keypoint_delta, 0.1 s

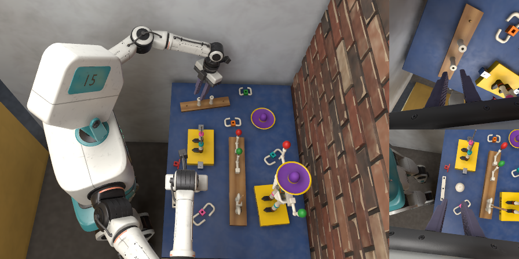R -12 1176 365, 1 97 26, 100 0 -2, 34. L 38 1371 855, -24 95 -19, 63 0 -78, 30. Base. Camera 1474, 1 90 44, 100 -1 0

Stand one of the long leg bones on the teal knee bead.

R500500500 L500505500
